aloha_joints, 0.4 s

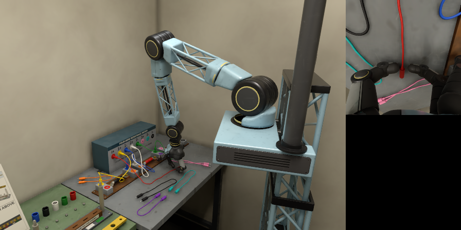R joints 23 67 -15 118 -25 -12 30, 458 -345 9, 3 -19 -98, 83 -54 13, 19, tips 0 -22 158, 30 125 157, 0 21 160, -30 122 159. Torso joints 736. Base. Camera 78 1042 832, 26 -91 -32, -96 -28 1
[0.394, 1.175, -0.261, 2.058, -0.428, -0.213, 0.526, 0.13, 0.000, -0.022, 0.158, 0.030, 0.125, 0.157, 0.000, 0.021, 0.160, -0.030, 0.122, 0.159, 0.736, 0.000, 0.000, 0.000]

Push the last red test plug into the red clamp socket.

[0.393, 1.182, -0.262, 2.055, -0.425, -0.218, 0.526, 0.09, 0.000, -0.018, 0.157, 0.030, 0.125, 0.157, 0.000, 0.017, 0.160, -0.030, 0.124, 0.157, 0.736, 0.000, 0.000, 0.000]
